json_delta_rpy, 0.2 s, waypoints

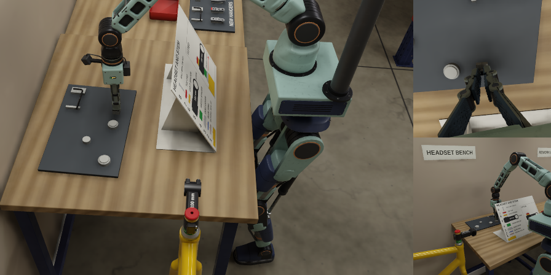R 584 13 55, 0 0 -100, 7 -100 0, 8. Base. Camera 427 1128 1167, -9 -65 -75, -100 5 8

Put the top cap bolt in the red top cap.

{"arm": {"position": {"x": -1.2, "y": 0.8, "z": 23.0}, "grip": 0.00}}
